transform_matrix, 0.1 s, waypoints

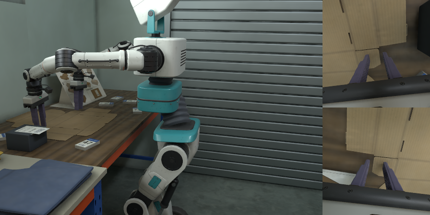R 596 -198 25, -1 11 -99, 0 99 11, 40. L 597 187 26, -1 -11 -99, 0 99 -11, 40. Base. Camera -255 1376 483, 20 -95 -25, -98 -21 3
right matrix: -1.000 0.000 -0.010 0.596 -0.001 0.994 0.106 -0.198 0.010 0.106 -0.994 0.025; gripper: 0.040
left matrix: -1.000 0.003 -0.006 0.597 0.003 0.994 -0.105 0.187 0.005 -0.105 -0.994 0.026; gripper: 0.040
base: 0.000 0.000 0.000

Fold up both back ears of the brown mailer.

right matrix: -1.000 -0.001 -0.003 0.596 -0.001 0.995 0.103 -0.196 0.003 0.103 -0.995 0.009
left matrix: -1.000 0.003 0.019 0.596 0.001 0.995 -0.104 0.187 -0.019 -0.104 -0.994 0.009
base: 0.000 0.000 -0.001
